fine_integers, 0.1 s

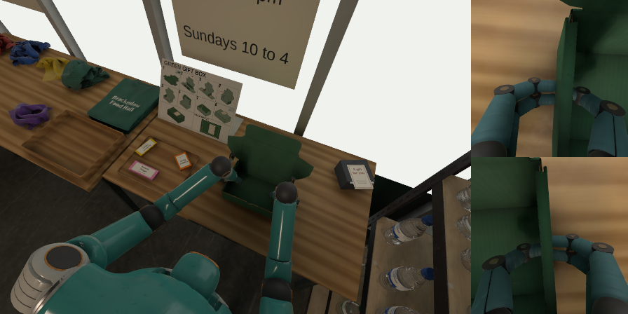R 563 -133 18, 34 -3 -94, 1 -100 4, 4, tips 0 -13 129, 12 8 129, -12 8 129. L 560 119 20, 35 5 -94, 4 -100 -4, 4, tips 0 24 132, 12 2 125, -12 3 127. Base. Camera 128 -106 904, 51 23 -83, 44 -90 2
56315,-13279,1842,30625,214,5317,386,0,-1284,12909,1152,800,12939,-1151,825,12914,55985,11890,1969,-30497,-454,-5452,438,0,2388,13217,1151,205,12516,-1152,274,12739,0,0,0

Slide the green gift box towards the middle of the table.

56374,-13079,1865,30443,199,6249,0,0,-184,12109,1152,100,12539,-1151,125,12514,56043,11298,1993,-30242,-449,-6368,0,0,1088,12617,1152,1005,12016,-1151,1074,12039,-7,-1,0
